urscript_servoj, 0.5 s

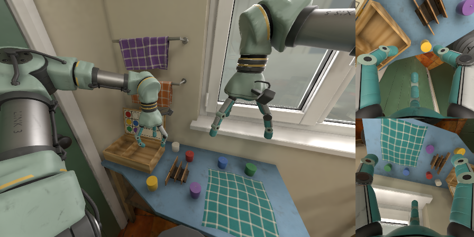R joints 128 -3 -94 64 -97 126 116, 446 81 367, 0 0 -100, 0 100 0, 142, tips 0 -82 147, 71 41 147, -71 41 147. L joints -19 126 23 116 -86 90 -75, 383 373 221, 0 0 -100, 12 -99 0, 76, tips 0 48 147, 39 -23 147, -39 -23 147. Torso joints 267. Base. Head 34 28. Camera 101 54 551, 73 49 -47, 56 -83 0
servoj([2.2388, -0.0560, -1.6364, 1.1226, -1.6954, 2.1964, 2.0188]) # right
rq_move(0) # right
set_thumb([0.000, -0.082, 0.147]) # right
set_index([0.071, 0.041, 0.147]) # right
set_middle([-0.071, 0.041, 0.147]) # right
servoj([-0.3363, 2.1992, 0.3950, 2.0182, -1.5013, 1.5726, -1.3061]) # left
rq_move(119) # left
set_thumb([0.000, 0.048, 0.147]) # left
set_index([0.039, -0.023, 0.147]) # left
set_middle([-0.039, -0.023, 0.147]) # left
set_torso([0.267])
set_base([0.000, 0.000, 0.0000])
set_head([0.5930, 0.4855])

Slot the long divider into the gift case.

servoj([-0.4802, 2.2128, 0.4488, 2.0382, -1.5231, 1.4582, -1.1579]) # left
rq_move(179) # left
set_thumb([0.000, 0.030, 0.143]) # left
set_index([0.020, -0.012, 0.142]) # left
set_middle([-0.020, -0.012, 0.142]) # left
set_base([0.000, 0.000, 0.0001])
